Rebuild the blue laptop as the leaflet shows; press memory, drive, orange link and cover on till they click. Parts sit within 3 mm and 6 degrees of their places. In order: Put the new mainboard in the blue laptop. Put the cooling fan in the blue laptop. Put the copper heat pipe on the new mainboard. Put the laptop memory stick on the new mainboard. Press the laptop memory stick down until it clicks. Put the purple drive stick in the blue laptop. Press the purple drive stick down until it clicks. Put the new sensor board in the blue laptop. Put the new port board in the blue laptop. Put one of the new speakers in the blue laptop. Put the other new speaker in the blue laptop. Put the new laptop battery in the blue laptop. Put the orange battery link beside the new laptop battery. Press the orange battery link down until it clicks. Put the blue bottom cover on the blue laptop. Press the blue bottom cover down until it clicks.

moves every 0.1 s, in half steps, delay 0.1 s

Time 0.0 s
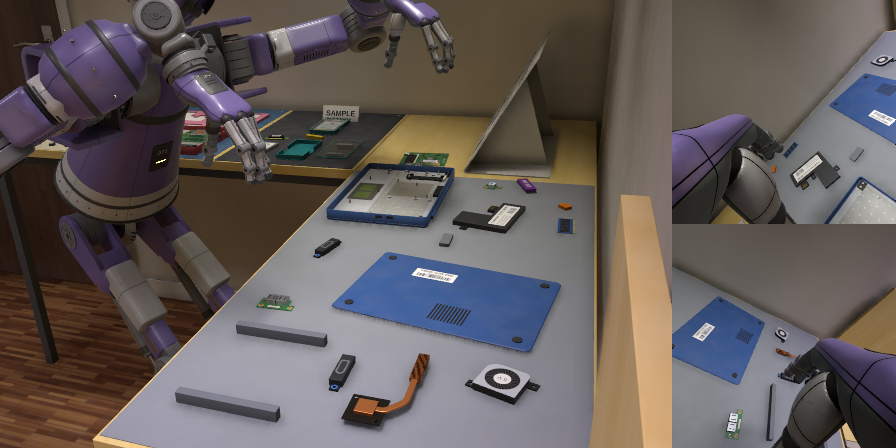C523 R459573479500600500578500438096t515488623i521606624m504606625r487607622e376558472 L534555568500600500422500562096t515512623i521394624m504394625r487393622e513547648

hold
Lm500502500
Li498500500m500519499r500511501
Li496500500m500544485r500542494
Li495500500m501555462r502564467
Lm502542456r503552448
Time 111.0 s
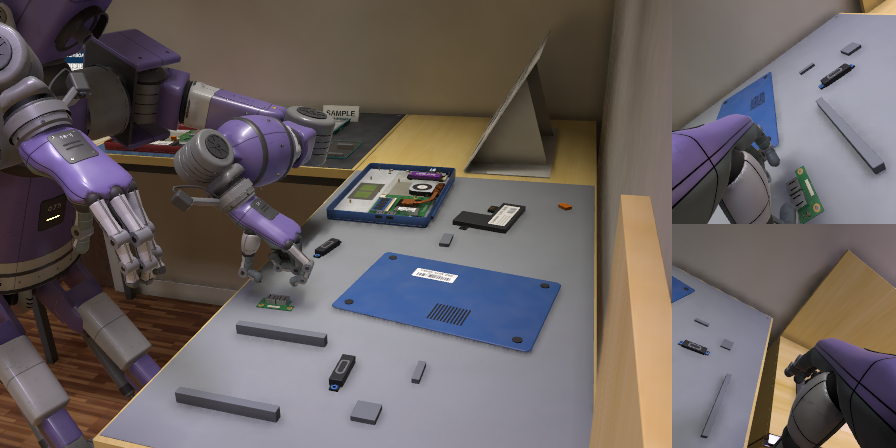C523 R437572408500600500582500443096t515488623i521606624m504606625r487607622e355558395 L471620475500600500405500530028t516483607i516423608m506456574r490460566e482582549

L502532501
L502536501502502501500
L500530500
L500518500500500500500
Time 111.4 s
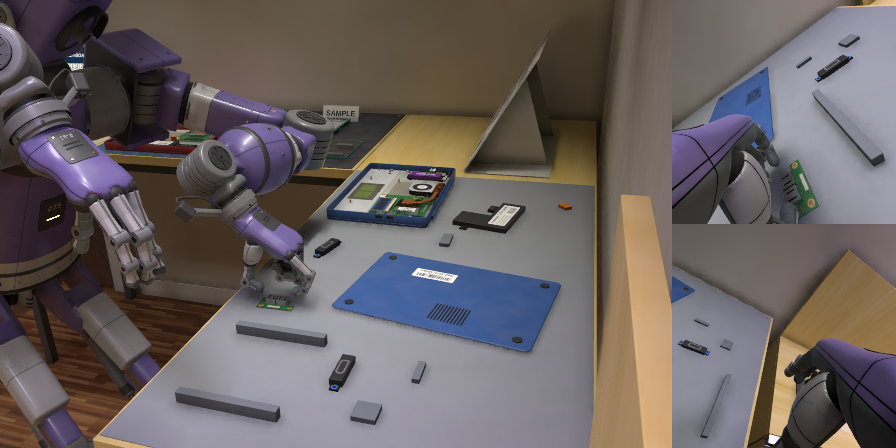C523 R437573408500600500582500443096t515488623i521606624m504606625r487607622e355558395 L471626475500600500405499531028t516483607i516423608m506456574r490460566e481586551

hold
hold
L500500500t500497500i500503500
Lt501495500i501505500
Li501505500
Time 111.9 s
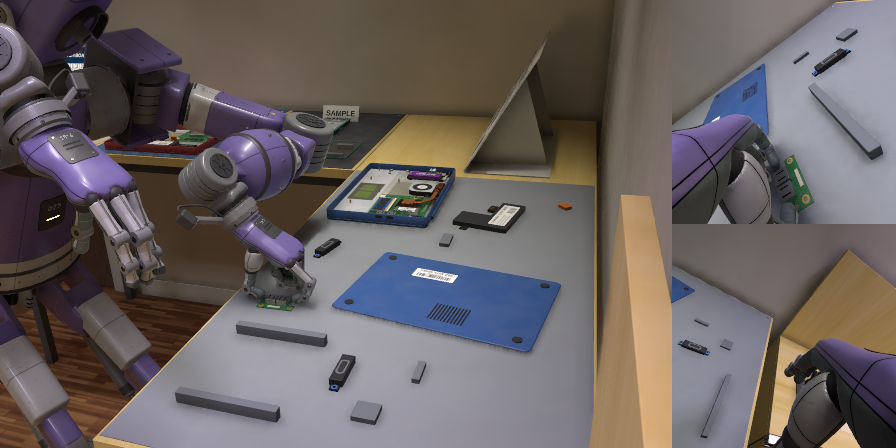C523 R437573408500600500582500443096t515488623i521606624m504606625r487607622e355558395 L471628476500600500405500530026t516482607i516424608m506456574r490460566e480586551

Lt501496500i501505500
Lt500498500i500505500
Li500505500
Lt500499500i500503500
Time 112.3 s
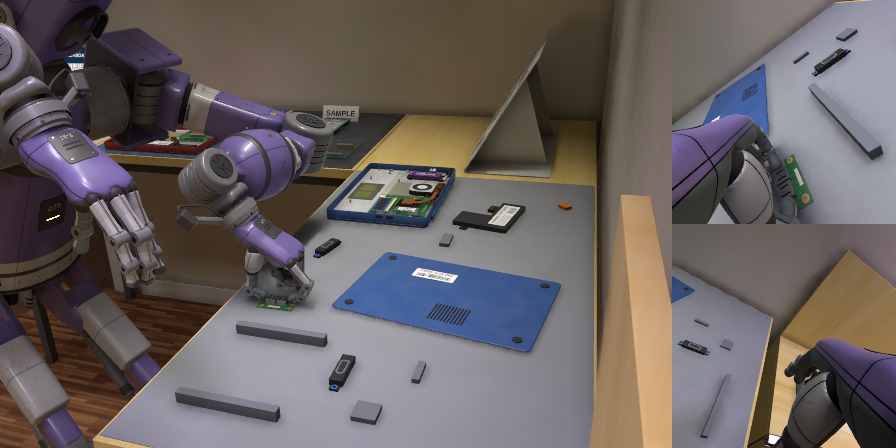C523 R437573408500600500582500443096t515488623i521606624m504606625r487607622e355558395 L471628476500600500405500530019t517477607i517431608m506456574r490460566e480586551

Lt500499499i501503498
Lt500495498i501506497m501500497r500500497
Lt500492497i501509496
Lm500500497r500500497
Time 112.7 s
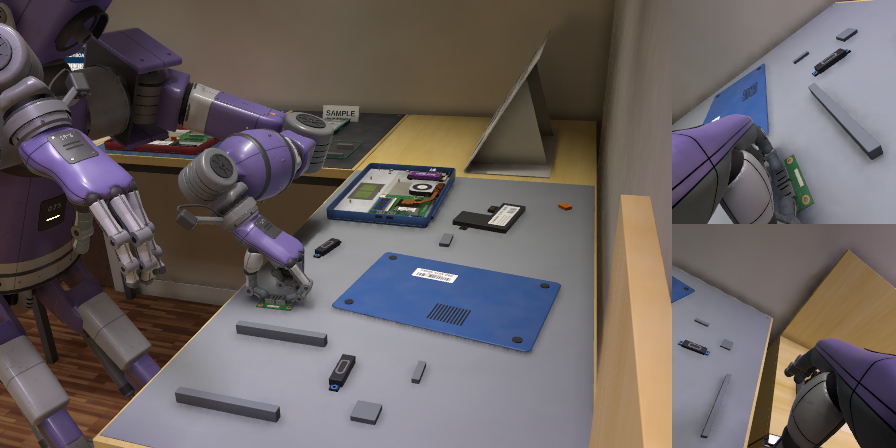C523 R437573408500600500582500443096t515488623i521606624m504606625r487607622e355558395 L471628475500600500405500530017t517477606i517432607m506456572r490460563e480586551

L500494500t501491497i502510496m500500497r500500497
L500486500m500500497
L500478500m500500497r500500497
L500470500m500500497r500499497
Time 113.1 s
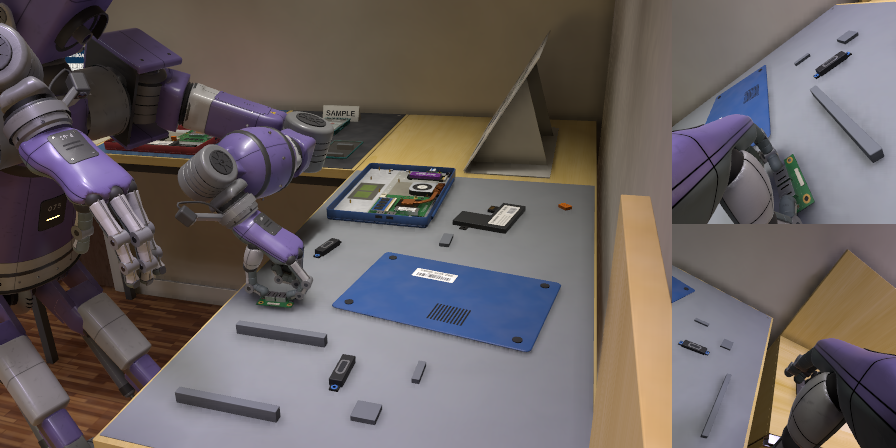C523 R437573408500600500582500443096t515488623i521606624m504606625r487607622e355558395 L471625476500600500405500530017t518476607i518432607m506456568r490459560e481585551

L500462500e508476493
L500460500m500500497r500499497e510464493
L500474500e508474496
L500490500
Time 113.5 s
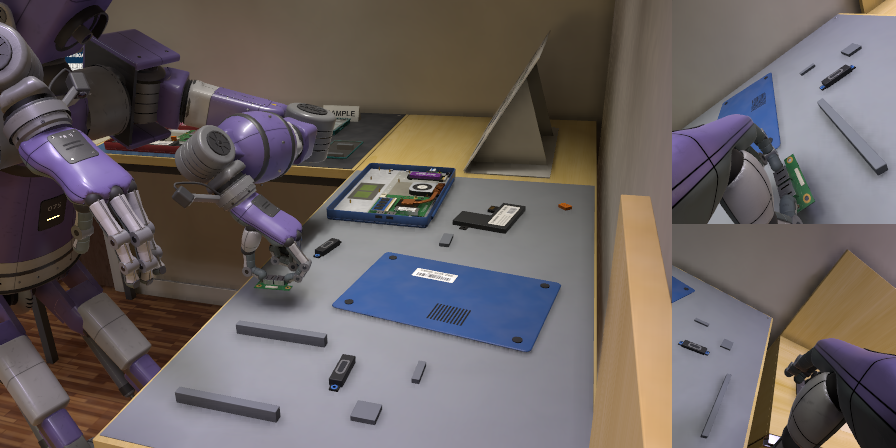C523 R437573408500600500582500443096t515488623i521606624m504606625r487607622e355558395 L471618476500600500405500531017t518476607i518432608m506456565r490458557e483580549

Lm500499498r500499499
hold
L502498504
L519494529
L542490558
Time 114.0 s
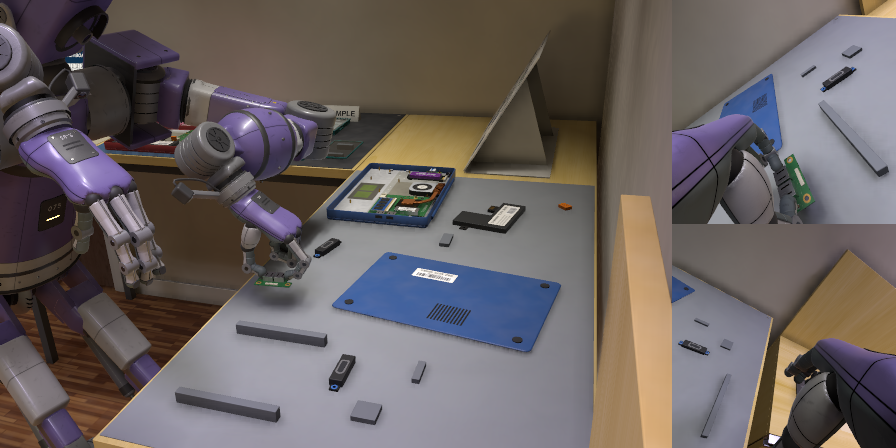C523 R437573408500600500582500443096t515488623i521606624m504606625r487607622e355558395 L471617476500600500405500531018t518476607i518432608m506455563r490457556e483579552

L564488582e499470616
L579486595499502502500
L583486603
L578490610
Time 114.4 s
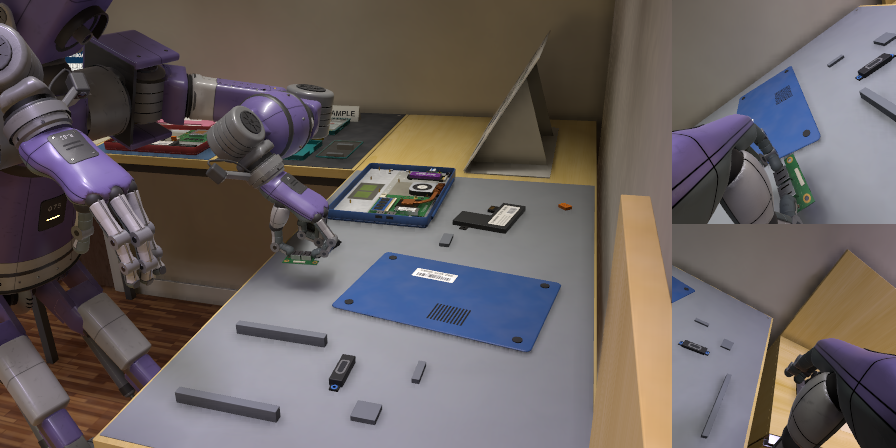C523 R437573408500600500582500443096t515488623i521606624m504606625r487607622e355558395 L485615494499600500405499531018t518476607i518432608m506455563r490457556e480573579

L569490615
L558492617
L546492623500502500500
L532494628
